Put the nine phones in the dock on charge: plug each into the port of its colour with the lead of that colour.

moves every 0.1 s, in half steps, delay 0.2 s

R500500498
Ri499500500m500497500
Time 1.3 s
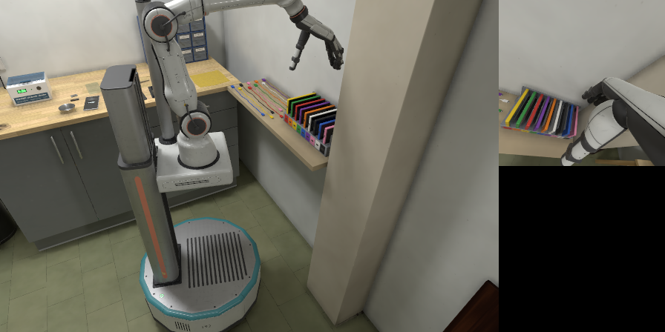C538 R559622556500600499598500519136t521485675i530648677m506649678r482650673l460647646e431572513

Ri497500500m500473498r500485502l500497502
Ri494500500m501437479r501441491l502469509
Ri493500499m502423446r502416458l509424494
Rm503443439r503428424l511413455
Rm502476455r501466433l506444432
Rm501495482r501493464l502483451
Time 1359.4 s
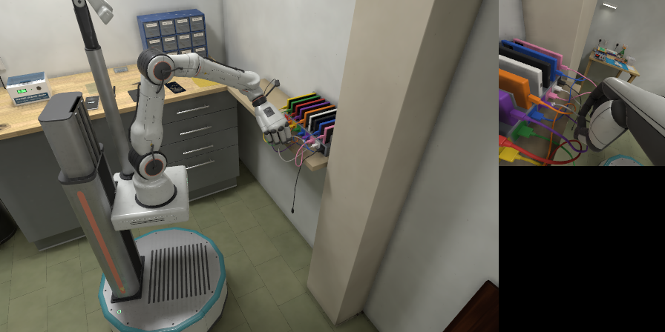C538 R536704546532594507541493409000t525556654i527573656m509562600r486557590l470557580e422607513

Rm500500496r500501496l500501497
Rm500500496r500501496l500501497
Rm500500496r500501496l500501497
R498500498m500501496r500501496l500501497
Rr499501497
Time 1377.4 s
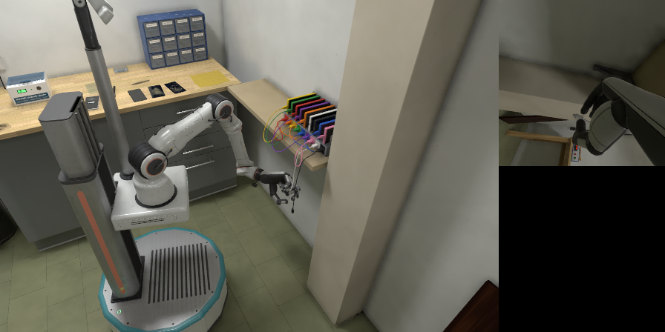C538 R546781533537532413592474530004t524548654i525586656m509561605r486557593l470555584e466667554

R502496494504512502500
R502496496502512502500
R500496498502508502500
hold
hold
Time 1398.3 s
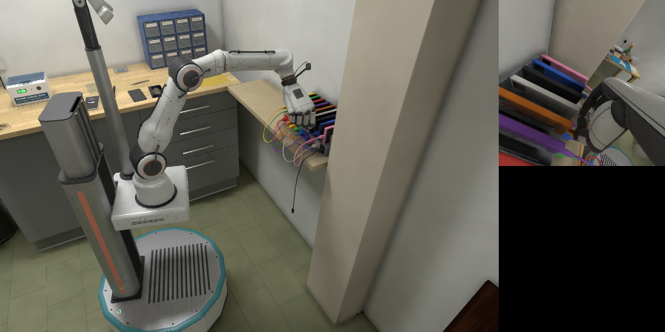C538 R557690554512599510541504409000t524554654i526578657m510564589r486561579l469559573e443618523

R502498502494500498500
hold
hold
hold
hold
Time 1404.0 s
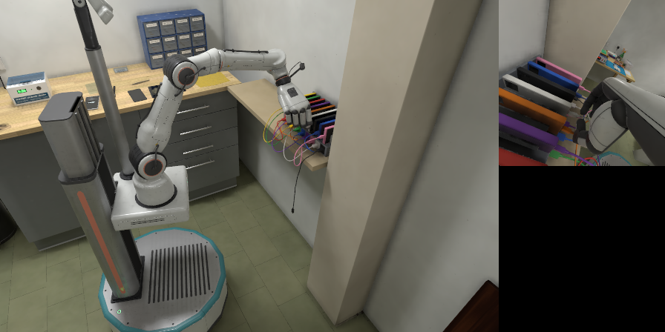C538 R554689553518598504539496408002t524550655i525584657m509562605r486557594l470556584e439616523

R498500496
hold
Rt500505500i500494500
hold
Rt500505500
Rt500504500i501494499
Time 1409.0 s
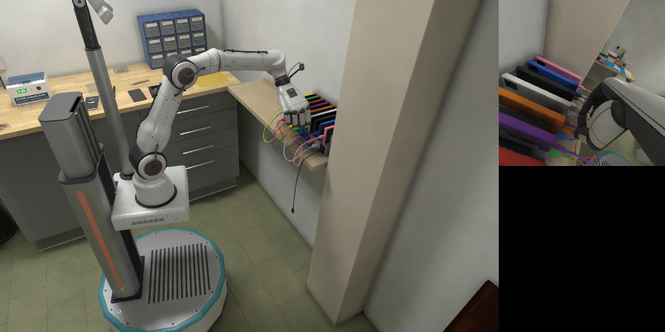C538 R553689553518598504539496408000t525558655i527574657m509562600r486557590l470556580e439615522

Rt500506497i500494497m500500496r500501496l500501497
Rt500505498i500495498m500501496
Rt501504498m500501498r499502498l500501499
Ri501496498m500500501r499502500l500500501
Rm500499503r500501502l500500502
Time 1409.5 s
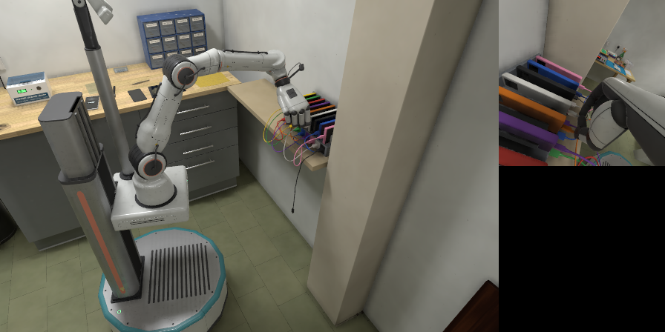C538 R553690553519598504539496408000t524557655i526575657m509562594r486558584l470557575e439615522

Rm500499504l501499503
Ri501495498
Rt501505498l501500501
Rt501506498i501494497m500501499l500500499
R502500500m500501498r499500498
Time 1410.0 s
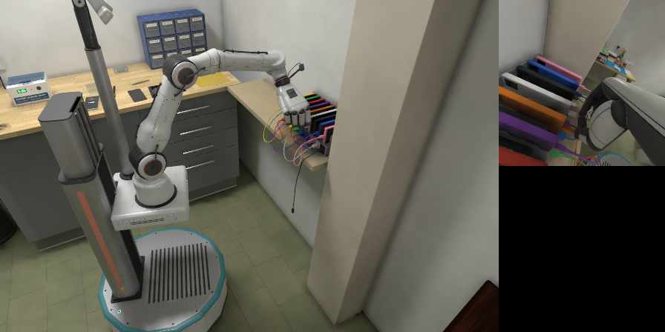C538 R553690553519598504539496408000t524558654i527574657m509562597r486559586l470557578e439615523

R506500500t501507497i501493496m500501497l500501498
R508500501r500501497
R510502501t502507497i501492496m500500498l501501498
R508502501t503508497m500500498r500501498l501501498
Rt503508496i502491495m500501497r499501498
R506500502t503509496m500501497r499501497l500501498
hold
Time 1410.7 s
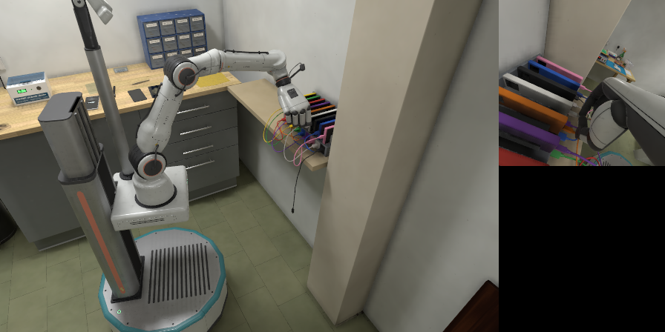C538 R554690553519598504539496408000t522558654i526574657m509563593r486560583l469558575e440616523

Rm500500498r500501498
hold
hold
R500498498t503507497i501493496m500500501r500500501
R496498496t503499499i500500498m500499507r500498505l500500503
R496498496t502491500i499509499m499498512l502496507
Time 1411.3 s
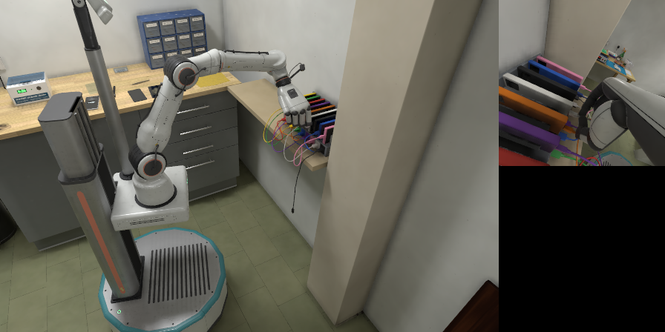C538 R554690553519598504539496408000t522559654i527574657m509564589r486561580l469559573e440616523

Rt502488502i498512500m500499508r500497511l501498506
R496494498t502489501i499511500
R496492498t500495500i499505500m500500503l500500502
R496486496i500501500r500500503l500500502
R496482494r500500502l500500502
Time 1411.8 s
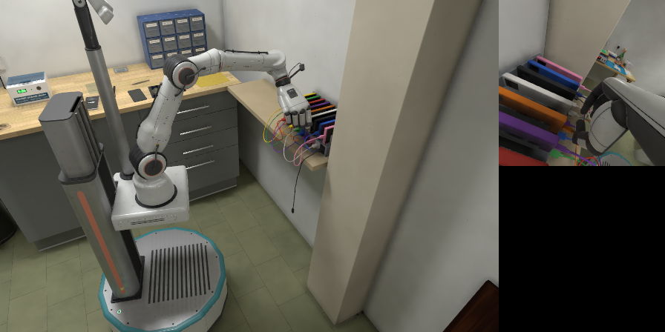C538 R554690553518598504539496408007t525547655i525587656m509562599r486557591l469557580e439616523

R494484495m500500503l500500502
R492486495m500500503l500500502
R485486489m500500503
R478482480t500498500i499502500l501499502
R465482465500502498500
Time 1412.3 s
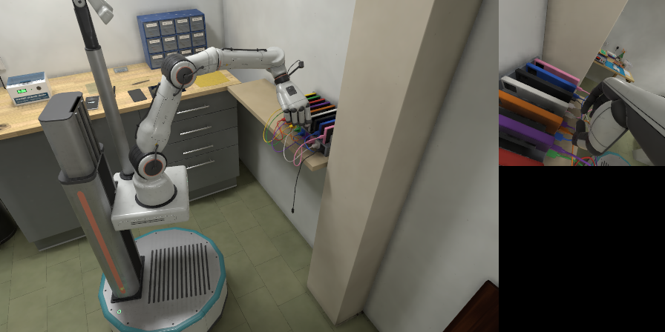C538 R552686552518598504539496408007t524546654i525587657m509561604r486557594l469557583e438615522

R452482452498504496500
R437492441496502496500i500501500
R426504432494502498500t500499500
R418522426490500501500
R414538425488496503500
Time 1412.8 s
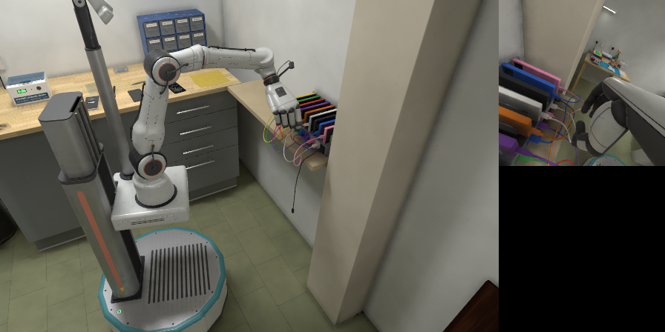C538 R540683540521598502538494408010t524544654i525589657m509562605r486557594l470556584e426608514

R418554430484490505500
R427566440479486508500
R442578453473480512500
R455582462469476515500
R471588470463472517500
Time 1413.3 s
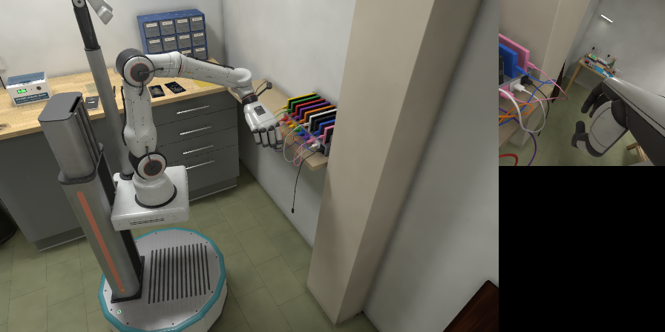C538 R520697522519598490547482413010t524544654i525589657m509562605r486557594l470556584e408604502

R482590479459468517500
R493592485459466517500
R497594486457464518500
R501594488457464518500
R503594490457464518500
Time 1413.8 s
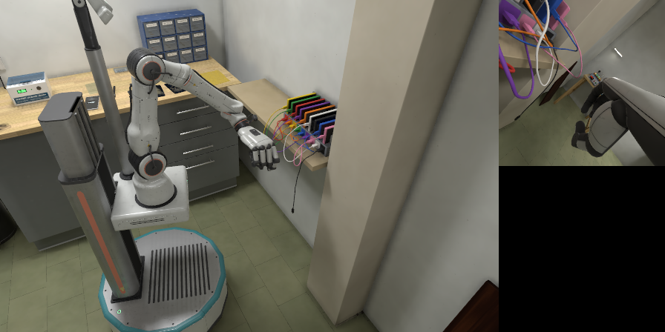C538 R514721513512591460572464441010t524544654i525589657m509562605r486557594l470556584e415605508

R507592493459462517500
R514588497459462517500
R516582499463466517500
R518572503467470515500
R518556505473476510500
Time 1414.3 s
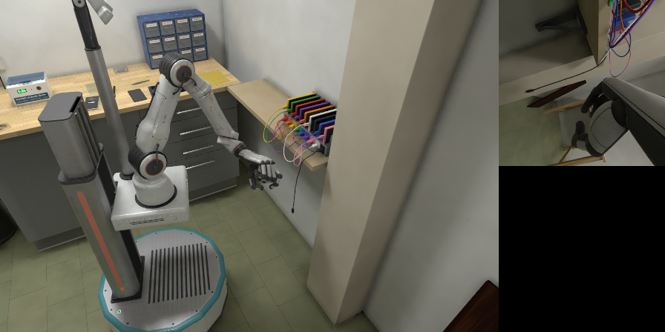C538 R517744510517570431592463485010t524544654i525589657m509562605r486557594l470556584e436615525

R516542505481480508500
R512528503488486505500
R508516499492492503500
R504506500
hold
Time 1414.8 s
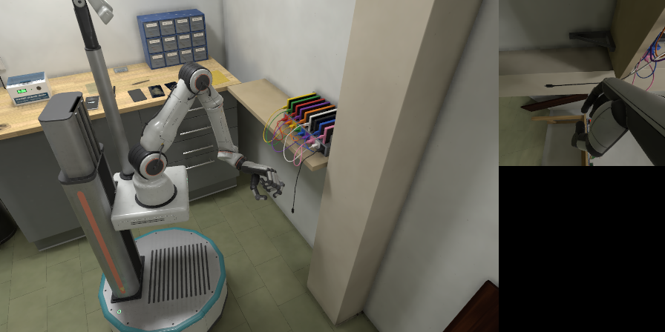C538 R521756511525556421595471510010t524544654i525589657m509562605r486557594l470556584e449627536

hold
hold
hold
R506506503496496502500
R513518509490492505500
R526538518485486507500
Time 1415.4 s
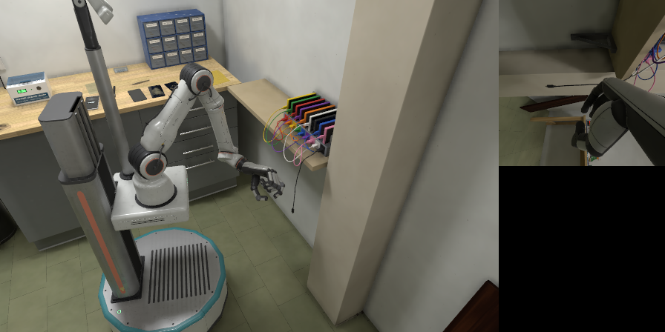C538 R522757511526556421595471511010t524544654i525589657m509562605r486557594l470556584e450628536

R538554525477478510500
R549568532469472513500
R551574534467470513500
R549572532469470513500
R542562529475474512500
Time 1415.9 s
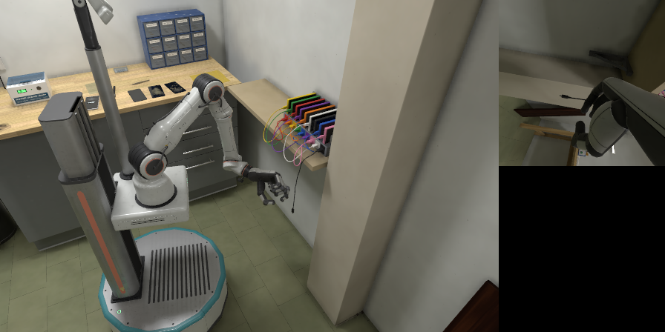C538 R532770518536540416593484533010t524544654i525589657m509562605r486557594l470556584e459641543

R530542520483480509500
R519526512490486505500
R508510505
hold
R500496498500498500500
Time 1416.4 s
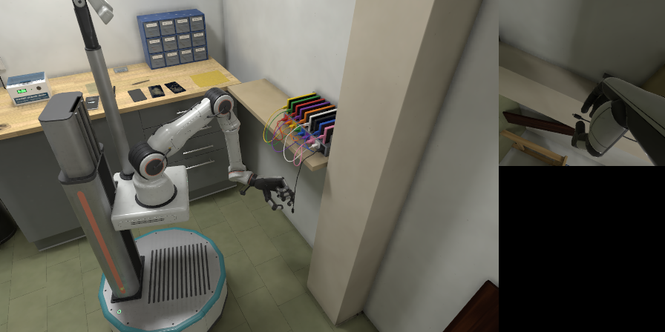C538 R541782525548527417587499550010t524544654i525589657m509562605r486557594l470556584e467658547

hold
hold
hold
R506498498500500502500
R514496495
R521494490498502504500
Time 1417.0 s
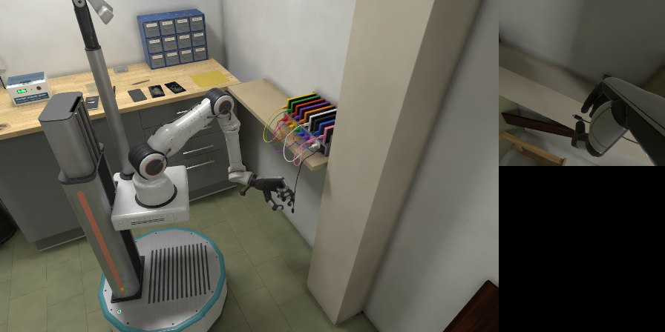C538 R542782525549527417586500551010t524544654i525589657m509562605r486557594l470556584e467658547

R525494486498502506500
R523496482
R516498479500498502500
R510500481
R507498485
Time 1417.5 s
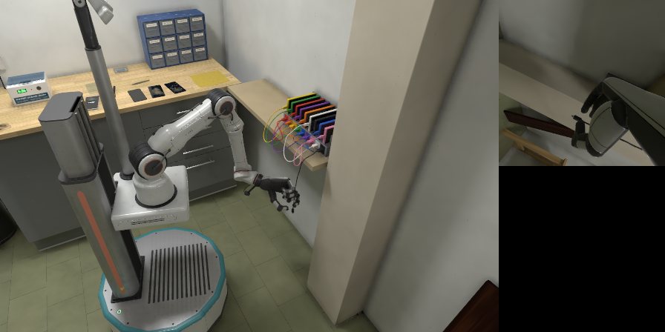C538 R547781521547528416587504550010t524544654i525589657m509562605r486557594l470556584e469657544

hold
hold
hold
Rt500505500i500495500
hold
Ri500495500
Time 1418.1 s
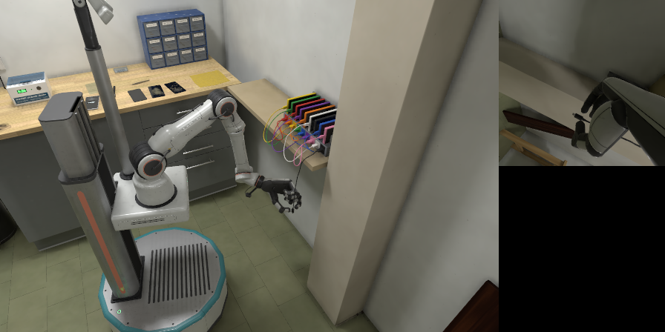C538 R549781519548528417586504550010t524544654i525589657m509562605r486557594l470556584e471657541

Rt500503501i501495500
Ri501495500
Rt500502500i501494500
Rt500504500i500494500
Ri500494500
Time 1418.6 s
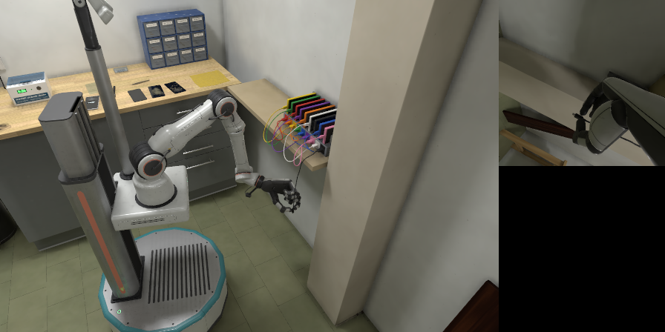C538 R549781519548528417586504550000t524550655i526581657m509561605r486557594l470556584e471657541

Rt500504500i500495500
Rt501503497i501495496m500500499r500500499l500500499
Rt502508495i502491494m500500496r500500496l501500496
Rt502513492i503488491m500500495
Rt501512494i502489493m500500495r500500496l501501496
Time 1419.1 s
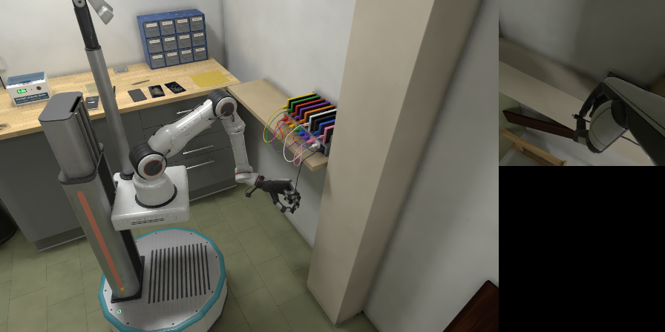C538 R549781519548528417586504550000t524552655i526577657m509561605r486557593l470556584e471657541

Rt501513495i502487493m500500495r500500496l501501496
Rm500500496r500500496
Rm500500496r500501496l500501497
Rt502512494m500500496r500501496l500501497
R496496496502502500500
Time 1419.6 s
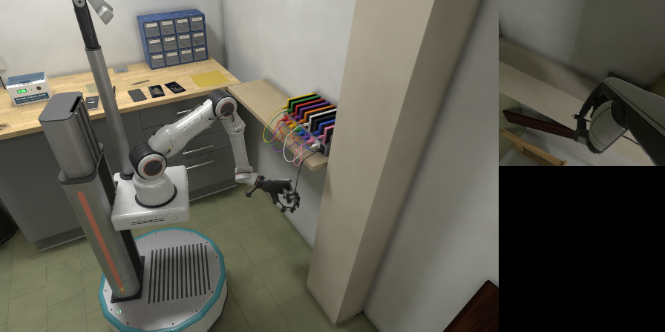C538 R549781519548528417586504550000t524553654i526577657m509562597r486557587l470557577e471657541

R490492495m500500496r500501496l500501497
R479484490504504498500
R467476485508508495500m500501497r499501497l500501498
R454464480514512495500
R444452476517516493500m500502498r499502499
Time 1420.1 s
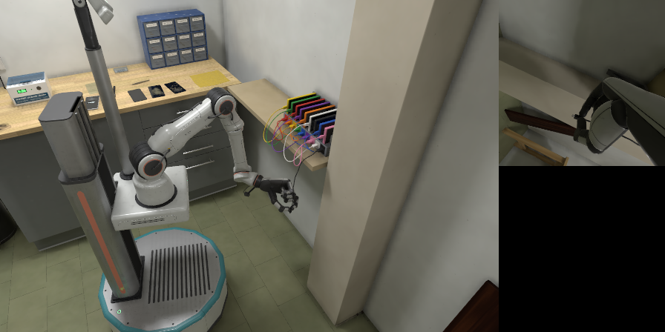C538 R546779518546530416587502548000t524553654i526577657m510562591r486558581l469559573e470655541

R438440473523522490500
R436432473527526486500
R440426477533532483500r500502499
R448422480537536483500
R457416483541540483500
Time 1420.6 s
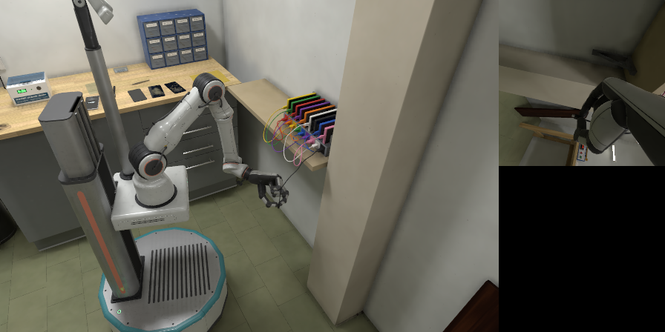C538 R530765511535544417594485531000t524553654i526577657m510564589r486560580l469559573e460639538

R463412485543542480500
R469412488543542480500
R475408492543542480500
R484406497543542480500
R490402501545542480500
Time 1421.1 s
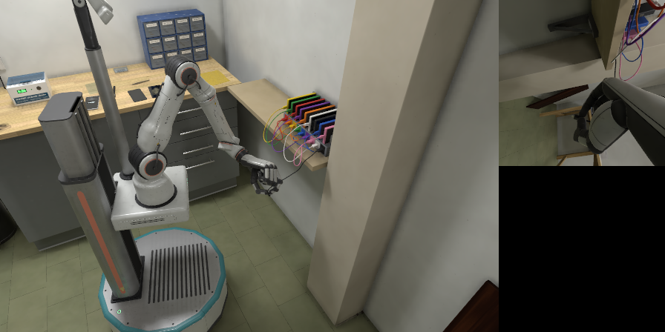C538 R518744508517571432593465487000t524553654i526577657m510564589r486561580l469559572e440617526

R496400504545542480500
R500398506545542480500
R503398508545540482500
R507398509545540482500
R515402515541538483500
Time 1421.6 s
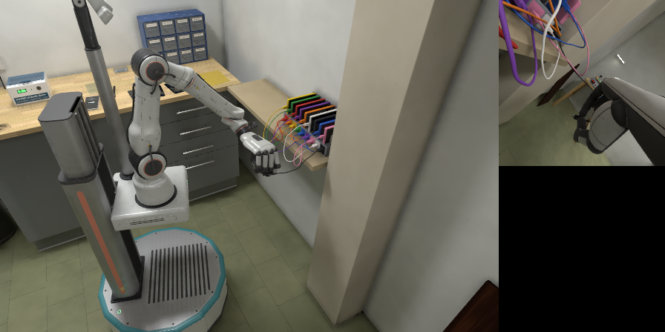C538 R516720510512592462572466440000t524553654i526577657m510564589r486561580l469559572e418606509

R530406520537534483500
R544410528531530485500
R561416537525524490500
R576430548520518494500
R589444557516514497500
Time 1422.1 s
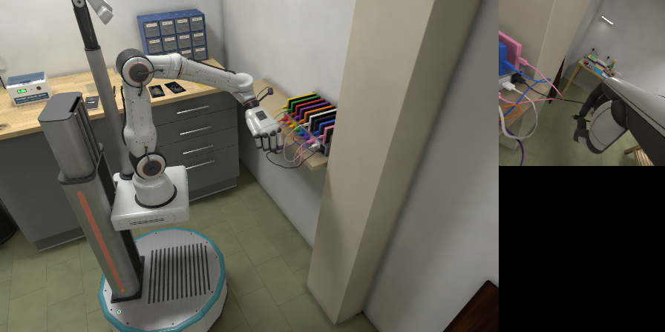C538 R524695518518598491544484412000t524553654i526577657m510564589r486561580l469559572e408604502

R591462563510510501500
R589480563506508503500
R579498558502504504500
R564510551500502504500
R549514540500500502500
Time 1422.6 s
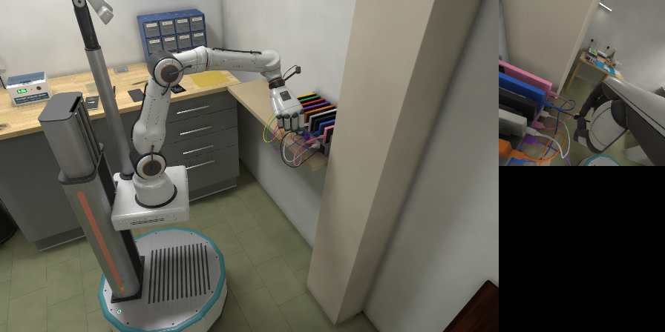C538 R547684535517599499533494406000t524553654i526577657m510564589r486561580l469559572e429609513

R534514527502500502500
R521510516
R511506507
R504502504500498498500
hold
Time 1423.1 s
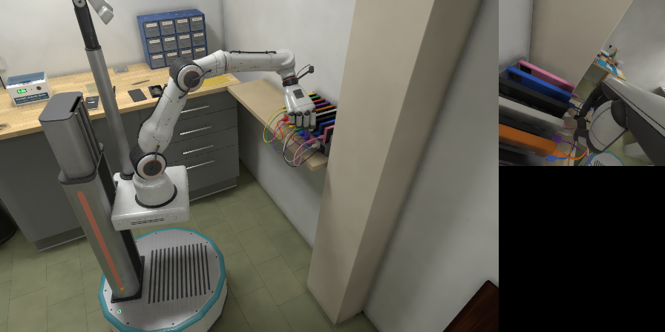C538 R557688544513599499532495406000t524553654i526577657m510564589r486561580l469559572e444618522

hold
hold
hold
hold
R500500498504500496500
R504502500505500492500
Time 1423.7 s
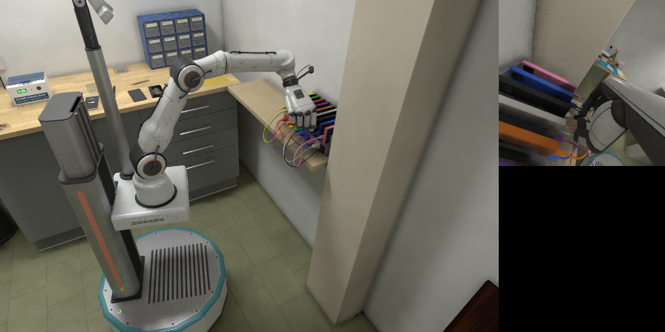C538 R557688544514599499533494406000t524553654i526577657m510564589r486561580l469559572e444618523

R506502502507500487500
R506502503509500487500
R504502502507500487500t503512495i503487492
R504500502507500489500
hold
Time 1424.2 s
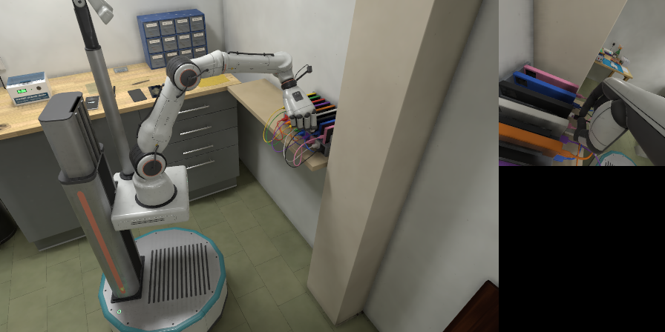C538 R559689545522597505533497406000t524553654i526577657m510564589r486561580l469559572e441616521

R500500498502500498500
hold
hold
hold
hold
